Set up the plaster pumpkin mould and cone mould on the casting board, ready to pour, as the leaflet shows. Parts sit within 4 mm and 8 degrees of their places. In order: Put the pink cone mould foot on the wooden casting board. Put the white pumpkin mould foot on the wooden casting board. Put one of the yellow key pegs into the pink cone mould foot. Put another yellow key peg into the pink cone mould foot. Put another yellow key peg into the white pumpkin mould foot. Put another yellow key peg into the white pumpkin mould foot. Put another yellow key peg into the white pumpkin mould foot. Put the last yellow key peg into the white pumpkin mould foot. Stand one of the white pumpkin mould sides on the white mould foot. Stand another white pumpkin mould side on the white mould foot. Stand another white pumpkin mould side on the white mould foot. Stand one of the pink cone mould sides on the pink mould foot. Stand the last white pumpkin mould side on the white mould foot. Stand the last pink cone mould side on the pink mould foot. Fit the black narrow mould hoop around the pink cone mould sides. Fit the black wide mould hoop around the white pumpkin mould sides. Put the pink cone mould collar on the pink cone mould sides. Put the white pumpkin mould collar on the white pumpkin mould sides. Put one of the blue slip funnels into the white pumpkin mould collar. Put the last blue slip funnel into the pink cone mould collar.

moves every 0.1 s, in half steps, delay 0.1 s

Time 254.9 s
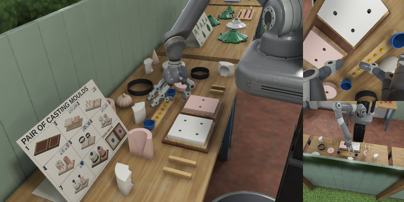C533 R517674522501600500402501479037t500464660i530625657m500524660r470624657e579532540

R482510547500534502500t500506499
R482512547500534502500t500505501
R484514547502534500500
R482518545502534500500t500504499i500499501m500496498r500499501
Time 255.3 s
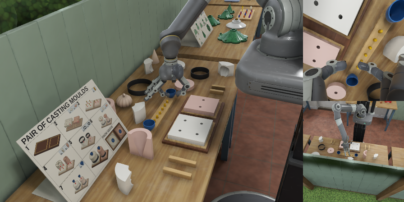C533 R513677532501600500400501506027t500471658i530625657m500521660r470624657e579536542

R482522543500532502500t500503500i500499500m500500499r500501500
R486522541500532502500t500502499m500498499r500500501
R488524537502530500500t500504499i500496503m500495498r500494505e498534508
R489526530502526500500t500501500i500501499m500500501r500499501e496530506
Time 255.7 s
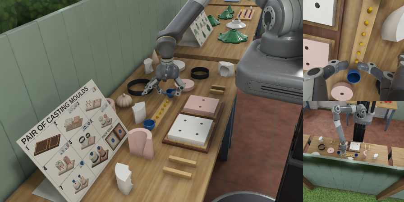C533 R509682542501600499405501531022t500474657i530623658m500520659r470625657e578543544

R491528522500522500500t500501501i500502499m500503502r500503497e494526504
R495524516500516500500m500504502r500505496e494526504
R498522508502510502500r500504496
R498518504m500501500r500502498
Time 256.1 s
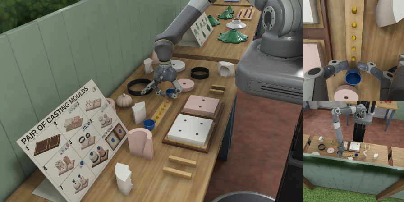C533 R508687546501600499411501545022t500476658i530625657m500521660r470623659e577549544

R498512502502502500500
R498506502
R500502500500500500500
hold
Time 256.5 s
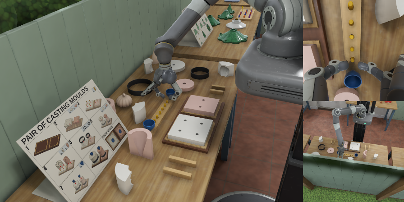C533 R507690547501600500411501546023t500476658i530625657m500521660r470624657e576550544

hold
hold
hold
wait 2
R500512496
